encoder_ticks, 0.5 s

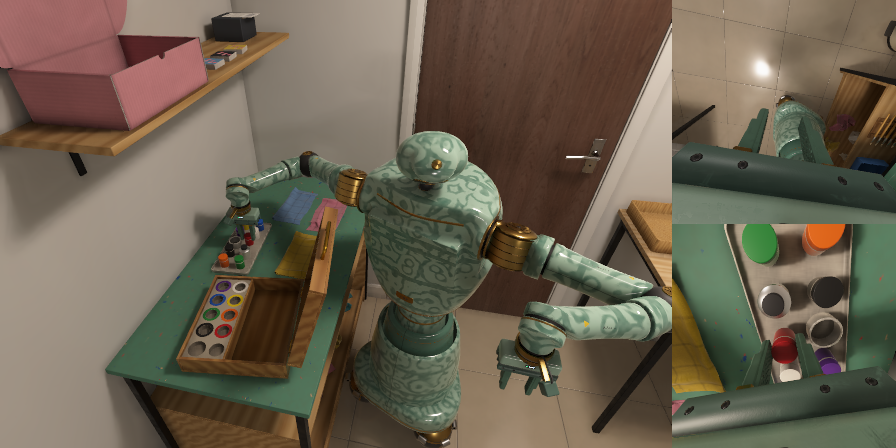R joints 124 120 -111 105 -136 110 -79, 251 -617 842, -2 0 -100, 50 -86 -1, 31. L joints 120 91 -98 136 138 -119 108, 344 369 948, 0 0 -100, 37 -93 0, 41. Torso joints 236. Base. Camera 944 355 1750, -63 -50 -60, -61 79 -2
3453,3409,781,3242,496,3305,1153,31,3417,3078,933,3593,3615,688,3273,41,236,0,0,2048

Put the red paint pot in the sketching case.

3389,3366,941,3265,488,3449,1118,0,3418,3078,935,3592,3619,685,3275,41,235,0,0,2048
